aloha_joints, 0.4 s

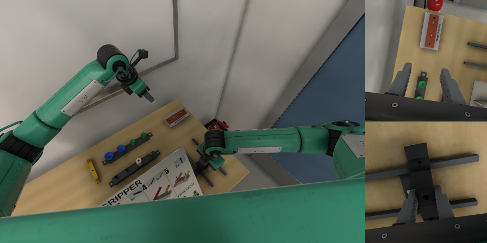R joints 49 41 -92 118 -132 79 139, 381 -143 28, 1 1 -100, -85 -53 -1, 28. L joints 53 30 -52 103 -119 90 0, 611 87 253, 19 -31 -93, -84 -55 1, 48. Torso joints 802. Base. Camera 128 -8 742, 57 -6 -82, -10 -99 0
[0.930, 0.516, -0.905, 1.801, -2.071, 1.578, 0.008, 0.43, 0.853, 0.723, -1.608, 2.061, -2.305, 1.387, 2.431, 0.25, 0.802, 0.000, 0.000, 0.000]

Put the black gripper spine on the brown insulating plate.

[0.929, 0.516, -0.905, 1.800, -2.071, 1.578, 0.007, 0.43, 0.904, 0.702, -1.563, 2.054, -2.231, 1.434, 2.409, 0.14, 0.802, 0.000, 0.000, 0.000]
